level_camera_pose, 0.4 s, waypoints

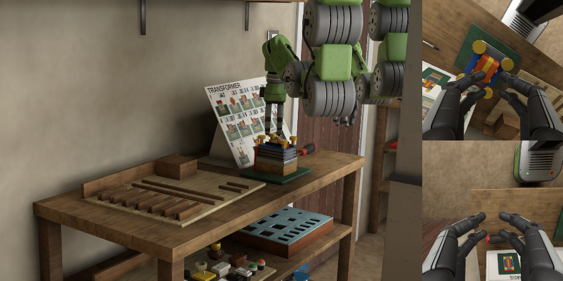R 488 401 2097, 0 100 0, -59 0 -81, 22, tips 18 -19 147, 18 19 147, -18 19 147, -18 -19 146. L 206 383 1845, -1 100 -1, -11 -1 -99, 23, tips 18 19 147, 18 -20 147, -18 -20 147, -18 20 147. Base. Camera 536, 0 22 97, 100 -2 0
R622600774500600500441500419022t500500500i500500500m500500500r500500500 L551596711499600499489499401023t500500500i500500500m500500500r500500500 B500500500

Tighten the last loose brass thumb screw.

R622600774500600500441500419023t500499500r500500501 L545596711500600500572500431024t500500499r500501500
